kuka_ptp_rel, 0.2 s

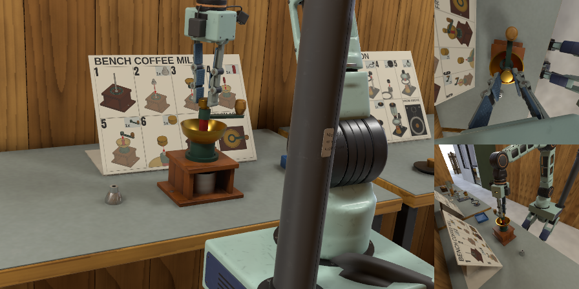R joints 1 18 -5 92 2 70 62, 511 -41 229, 0 0 -100, -93 -37 0, 29. Torso joints 248. Base. Camera -557 526 506, 83 -47 -31, -47 -88 7

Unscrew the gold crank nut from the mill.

PTP_REL {A1 2.47, A2 -0.12, A3 3.38, A4 0.11, A5 -1.48, A6 -0.18, A7 -22.75}
GRIP(19.3)
